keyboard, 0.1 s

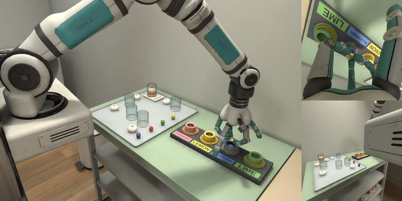R 292 500 667, 0 100 0, -47 0 89, 18, tips 0 -18 132, 105 -34 135, 8 11 133, -12 15 133, -105 -34 135. Base. Camera 581, 0 45 89, 100 0 0

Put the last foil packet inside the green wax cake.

> d17 f3 s11 e4 x2
